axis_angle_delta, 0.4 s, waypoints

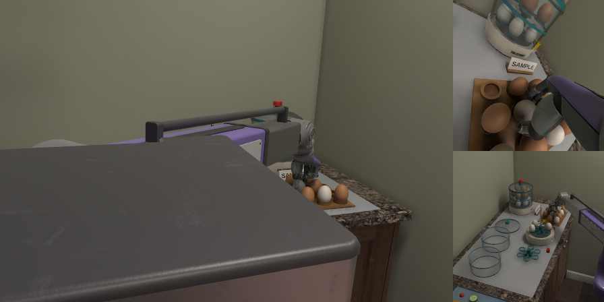R 576 -568 43, 0 0 -100, 71 -71 0, 36, tips 15 19 122, 24 69 123, 7 70 123, -8 30 74, -16 30 65. Base. Camera -322 -40 440, 92 -29 -27, -29 -96 3

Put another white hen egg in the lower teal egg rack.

position: -0.9 1.6 4.0; rotation: 0.01 0.01 -1.00 7.0; gripper: 2.1; thumb: 0.0 0.8 -0.1; index: -0.1 -0.5 -0.1; middle: 0.0 -0.6 -0.2; ring: 0.0 -0.1 -0.5; little: 0.1 0.0 -0.4
